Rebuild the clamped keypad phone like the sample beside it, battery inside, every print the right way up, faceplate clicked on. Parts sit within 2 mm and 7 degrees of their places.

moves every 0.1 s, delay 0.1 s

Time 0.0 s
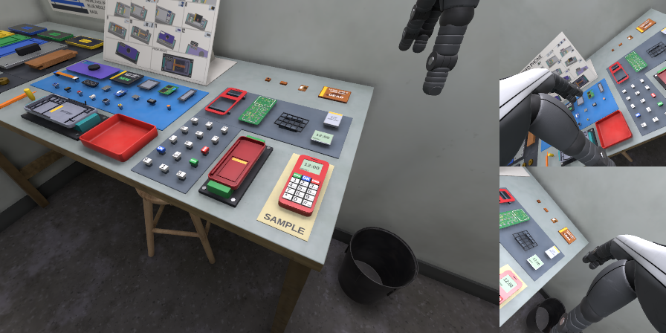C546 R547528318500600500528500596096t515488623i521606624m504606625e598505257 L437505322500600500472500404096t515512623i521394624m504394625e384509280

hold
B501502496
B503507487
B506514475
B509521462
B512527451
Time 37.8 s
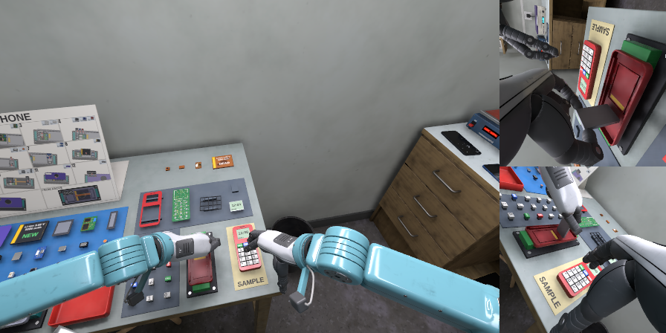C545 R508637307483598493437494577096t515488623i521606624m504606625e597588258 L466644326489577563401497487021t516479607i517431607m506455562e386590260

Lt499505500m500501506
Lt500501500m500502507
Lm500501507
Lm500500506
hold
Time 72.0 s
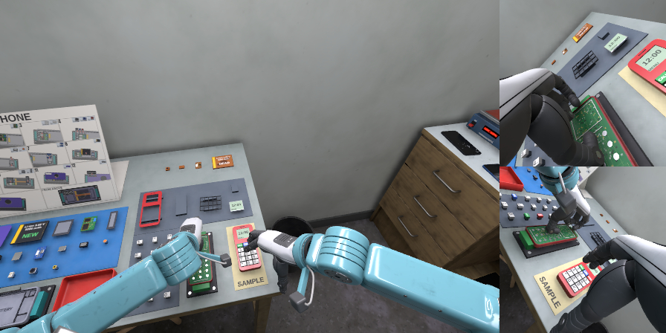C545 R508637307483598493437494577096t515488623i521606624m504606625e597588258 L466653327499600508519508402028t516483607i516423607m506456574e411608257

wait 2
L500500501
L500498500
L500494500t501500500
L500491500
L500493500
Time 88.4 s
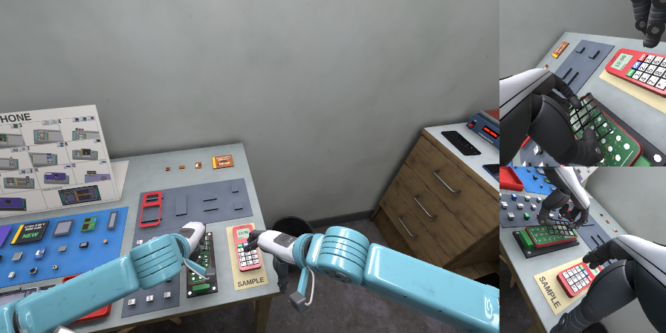C545 R508637307483598493437494577096t515488623i521606624m504606625e597588258 L468648318503600501496502400022t516479607i517428608m506456563e400602260

L500507489500484500500
L500505495500488500500
hold
hold
hold
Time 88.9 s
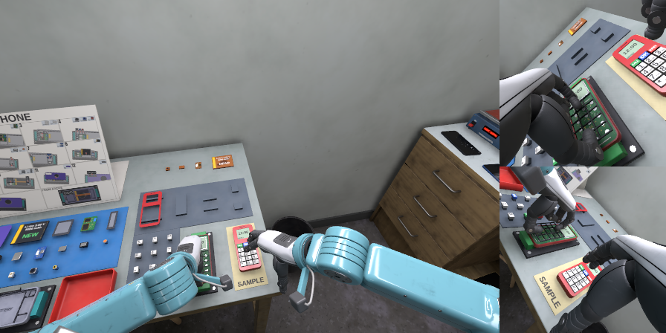C545 R508637307483598493437494577096t515488623i521606624m504606625e597588258 L468651313504600502520502402022t516479607i517428608m506456563e407607252

L500503500
L499505500500501499500
L500506500
L500505500
hold
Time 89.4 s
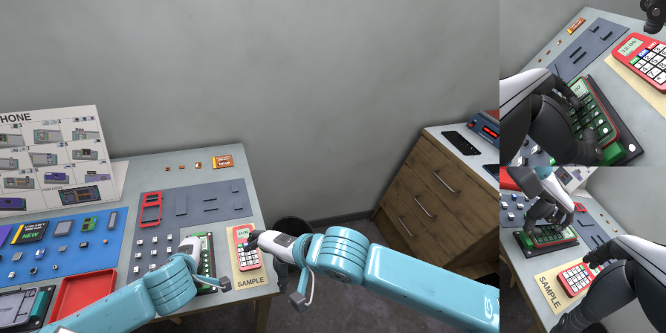C545 R508637307483598493437494577096t515488623i521606624m504606625e597588258 L468653313504600502520501402022t516479607i517428608m506456563e406607252

L500501499499500499500
L500501499498500499500
L499501500498500500500
L500501501498500500500
L500500501
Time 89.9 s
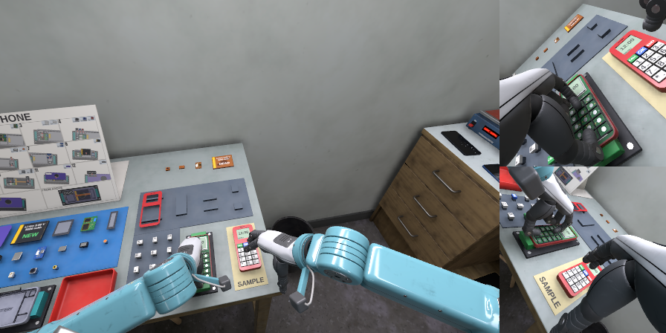C545 R508637307483598493437494577096t515488623i521606624m504606625e597588258 L468653313505600500519499402022t517479607i517428608m506456563e406607252

L500500500
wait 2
Lt500497499i500503499
Lt500501500i500501500
L500498500i500499500
L499495500t500502500
L493491500t500501500
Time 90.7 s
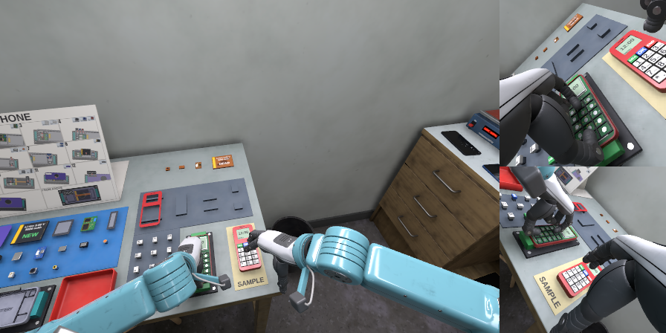C545 R508637307483598493437494577096t515488623i521606624m504606625e597588258 L468653313505600499519498402023t517480607i517428608m506456563e406607252

L484487500i500499500m500501505e483491503
L473486499501500501500t500499500m500500506e474484501
L463489498m500500506e466476497
L457493498500500502500m500500506e462470494
L455498498500499502500m500500505e463465494
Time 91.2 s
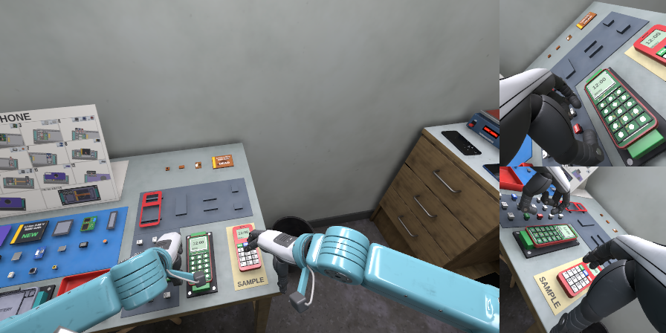C545 R507638305483598493437494577096t515488623i521606624m504606625e595590256 L454648310504600500519499402023t517480607i517427608m506456570e394602250

L455501499
L455504499501500501500
L458506498500500502500
L465507498500499502500
L475507499
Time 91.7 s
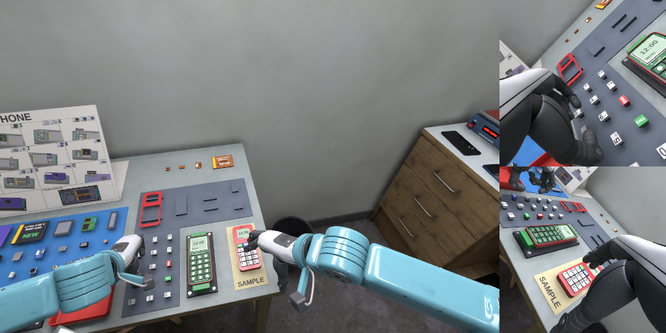C545 R508637307483598493437494577096t515488623i521606624m504606625e597588258 L432648311501600500520500402023t516480607i517427608m506456574e378580249

L485507500501500502500
L493504500
L498502500
hold
hold
hold
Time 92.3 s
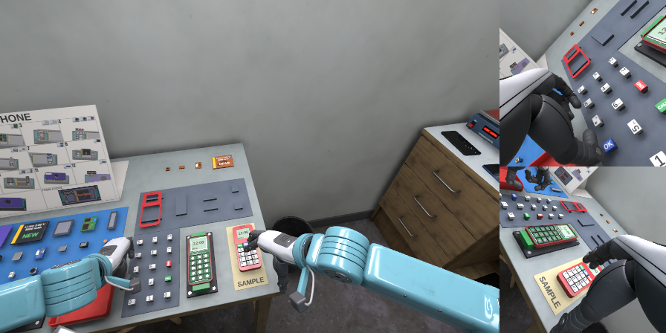C545 R508637307483598493437494577096t515488623i521606624m504606625e597588258 L427650311499600501520501402023t517480607i517427608m506456574e375575248

L501503501t501495500i501505500
L501506502
L501508502500501500500t500495500i500505500
L501508502i500505500
L501508501
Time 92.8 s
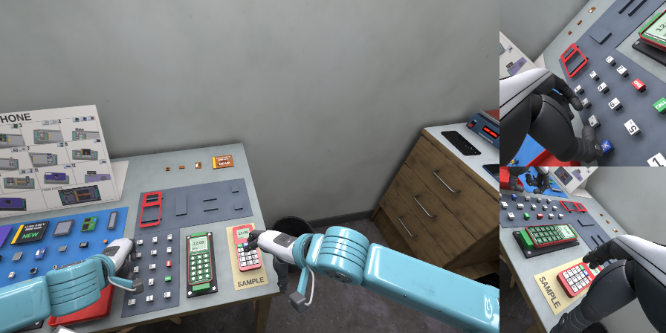C545 R508637307483598493437494577096t515488623i521606624m504606625e597588258 L427653312499600501520501402015t517475607i517432608m506456574e376577248

L501508501500501500500t500498500
L500507501t501498500
L500505500t501497500
L500503500t500500499i500503499
Lt500499500i500501500
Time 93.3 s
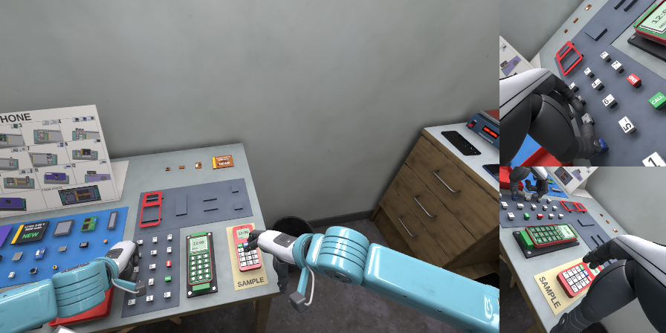C545 R508637307483598493437494577096t515488623i521606624m504606625e597588258 L427656312499600501519501402010t518471607i517435608m506456574e377580247

Lt500499499i500502499
Lt500499500i500499500
hold
Lt500496500i500504500
Lt500495500
Li500505500
Li500505500
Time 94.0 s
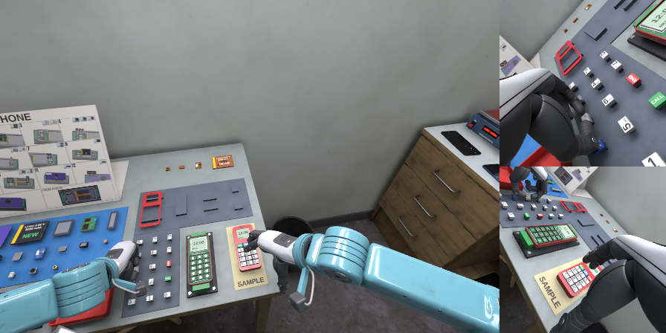C545 R508637307483598493437494577096t515488623i521606624m504606625e597588258 L427657312499600501519501402004t517467606i518440608m506456574e378580247

Lt500498500i500505500
Lt500501499i500501499
Lt501498497i501503497m500500498
Lt501496497i501504497m500500497
L500498500m500500497
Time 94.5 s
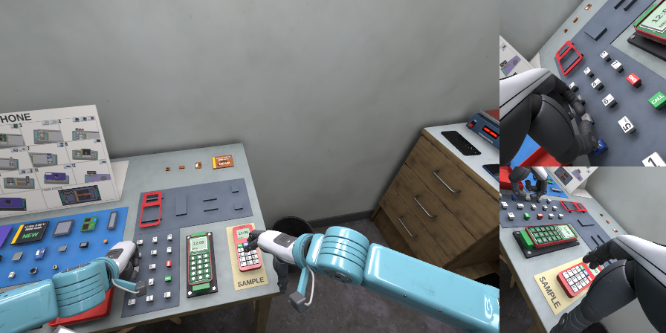C545 R508637307483598493437494577096t515488623i521606624m504606625e597588258 L427657312499600501519501402003t518467606i518441607m506456572e378580247

L501494500t500495498i501506498m500500497e497495504
L503490499500503499500m500500497
L506487499500508499500t500494497m500500497
L509487498501513498500
L512488498501516498500i501506497m500500497
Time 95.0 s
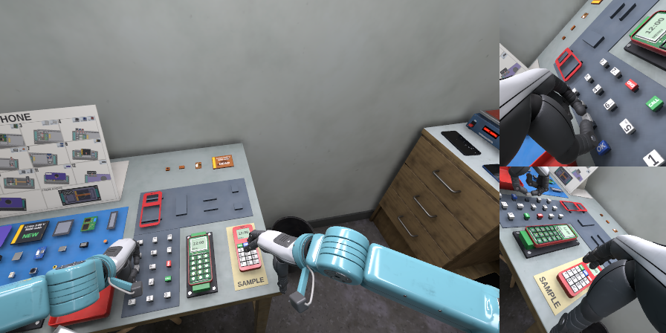C545 R508637307483598493437494577096t515488623i521606624m504606625e597588258 L429652312501600501511501401003t518467606i519442608m506456568e375576249

L514490498501518498500
L516492498501518497500m500500497
L516494497501518497500
L516495497501519497500m500499498
L517495497500519497500
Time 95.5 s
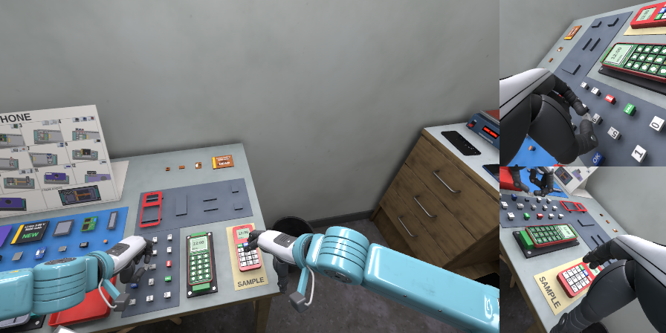C545 R508637307483598493437494577096t515488623i521606624m504606625e597588258 L437648310506600502479504402003t518467606i519442608m506456564e372567255

L517496498500518497500
L517497498500518497500
L517498498500518497500
L518499498500519497500
L518499498499519497500
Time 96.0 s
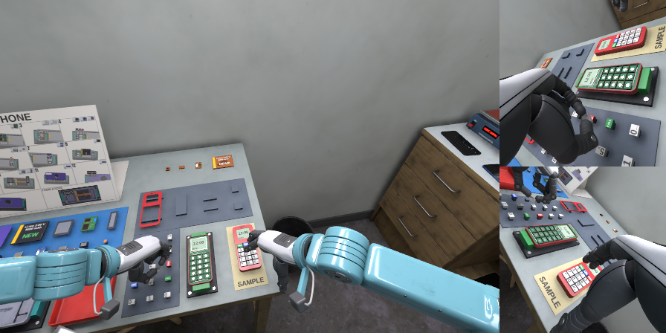C545 R508637307483598493437494577096t515488623i521606624m504606625e597588258 L446646309511599500448506415003t518467606i519442608m506455563e371563261

L517500497499518497500
L517500497499518497500
L517501498499518497500
L517501498499519498500
L517502498499519498500
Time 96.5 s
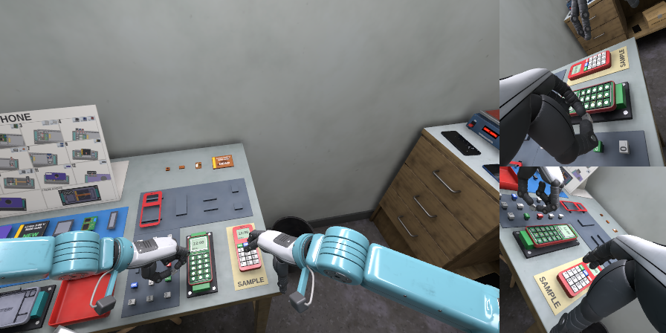C545 R508637307483598493437494577096t515488623i521606624m504606625e597588258 L456646308515599494423508436003t518467606i519442608m506455563e373563269

L518502498498518497500
L518503498498518497500
L517505498498519498500
L514506498498518498500
L509506498498516498500
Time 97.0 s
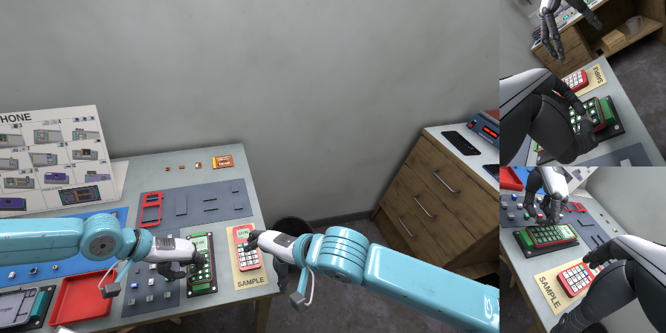C545 R508637307483598493437494577096t515488623i521606624m504606625e597588258 L465648306515598486407510465003t518467606i519442608m506455563e379566278

L505504499499511498500
L502501500500505499500
hold
L500500500
hold
L500501500
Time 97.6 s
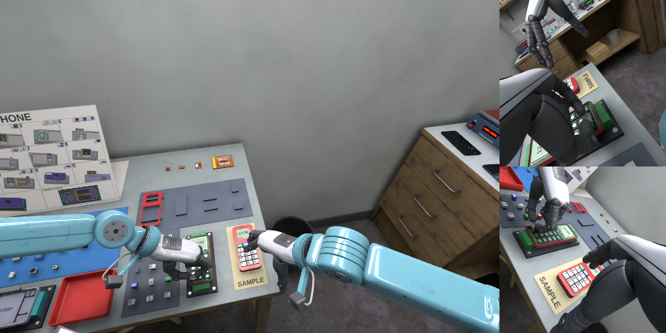C545 R508637307483598493437494577096t515488623i521606624m504606625e597588258 L466650306515597483403511477003t518467606i519442608m506455563e382570281

L500503500500501500500
L500505500501502499500
L499505500
L499503500
L499501500
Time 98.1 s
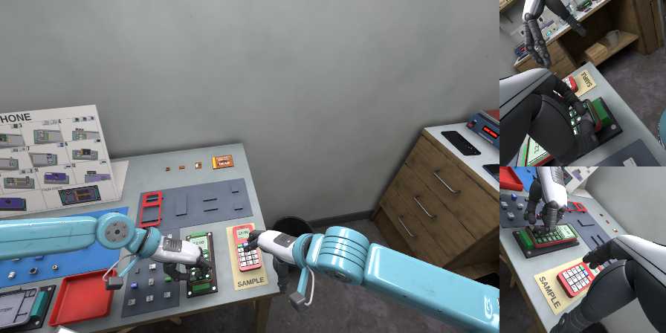C545 R508637307483598493437494577096t515488623i521606624m504606625e597588258 L466652306516597484403512479003t518467606i519442608m506455563e382571281

hold
L499501501
hold
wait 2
Lt501496498i501505497
Lt500499499i500502499
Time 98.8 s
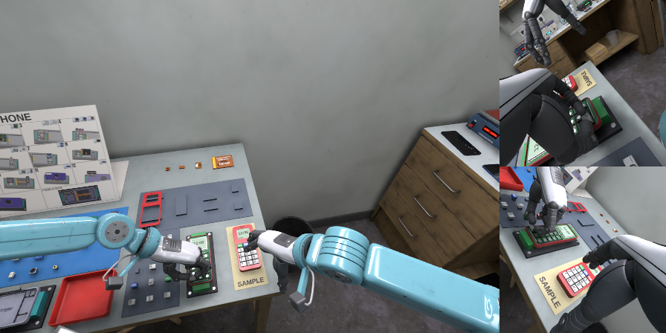C545 R508637307483598493437494577096t515488623i521606624m504606625e597588258 L466652306516597483403512479003t518467606i519442608m506455563e382571281

Lt500501500i500499500
Lt500502500i500498500
Lt500503500i500497500
Lt500501500i500496500m500501504
Li499498500m500501507
